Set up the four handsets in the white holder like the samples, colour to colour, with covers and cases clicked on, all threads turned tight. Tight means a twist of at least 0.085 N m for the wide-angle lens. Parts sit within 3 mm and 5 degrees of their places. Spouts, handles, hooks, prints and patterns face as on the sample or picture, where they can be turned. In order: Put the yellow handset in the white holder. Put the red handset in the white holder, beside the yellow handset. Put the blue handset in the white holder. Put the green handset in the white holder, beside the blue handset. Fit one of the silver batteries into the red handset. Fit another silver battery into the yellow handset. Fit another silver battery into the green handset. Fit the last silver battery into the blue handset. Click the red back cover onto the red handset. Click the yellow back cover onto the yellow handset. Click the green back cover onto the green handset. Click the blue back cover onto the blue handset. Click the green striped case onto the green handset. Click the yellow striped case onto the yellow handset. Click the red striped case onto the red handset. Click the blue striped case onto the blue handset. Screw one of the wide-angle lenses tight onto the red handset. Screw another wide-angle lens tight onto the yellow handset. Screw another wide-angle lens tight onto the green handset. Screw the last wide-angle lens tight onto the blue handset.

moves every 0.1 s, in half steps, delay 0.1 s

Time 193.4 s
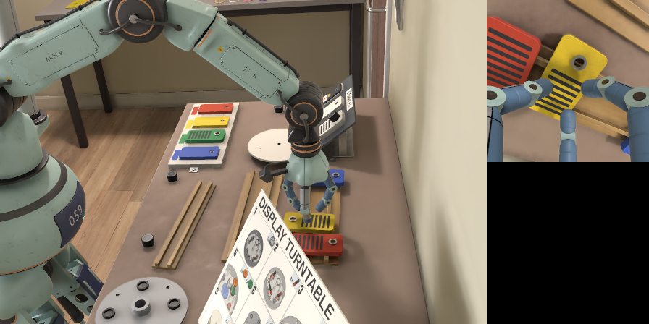C532 R518689501500600500519500598035t500473644i521512644m479513644e448575506

Ri506504503m494503503
Rt500493503
hold
hold
R500506500i501500500
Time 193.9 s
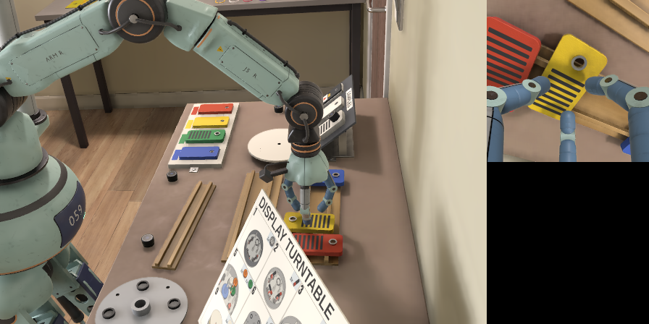C532 R518689501500600500519500598043t500470647i525515647m475514646e448575506

R500512500
R500514500
R500512502
R500508506
R502502508
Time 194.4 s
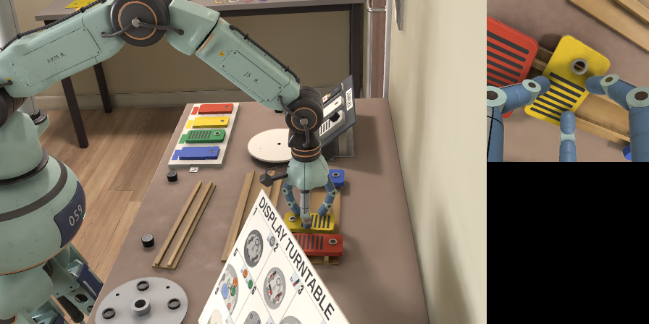C532 R518692502500600500519500598043t500470647i526515647m475515646e449577506

R502500510
R502496508
R502488504
R500482502
R500488500
